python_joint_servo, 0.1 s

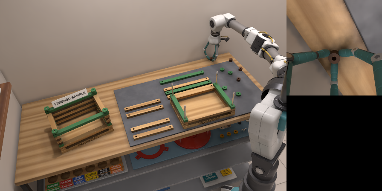R joints 75 53 -55 33 -114 85 69, 654 -625 14, 9 -5 -99, 5 100 -5, 20, tips 0 -17 199, 14 8 200, -14 8 200. Torso joints 312. Base. Camera -151 800 1144, 55 -50 -66, -74 -67 -11
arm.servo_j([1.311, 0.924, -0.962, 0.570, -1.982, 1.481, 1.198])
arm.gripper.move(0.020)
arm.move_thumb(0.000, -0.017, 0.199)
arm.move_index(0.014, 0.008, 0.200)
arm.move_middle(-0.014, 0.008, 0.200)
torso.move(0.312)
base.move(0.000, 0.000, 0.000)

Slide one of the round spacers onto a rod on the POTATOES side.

arm.gripper.move(0.004)
arm.move_thumb(0.000, -0.008, 0.197)
arm.move_index(0.002, 0.001, 0.195)
arm.move_middle(-0.003, 0.002, 0.195)
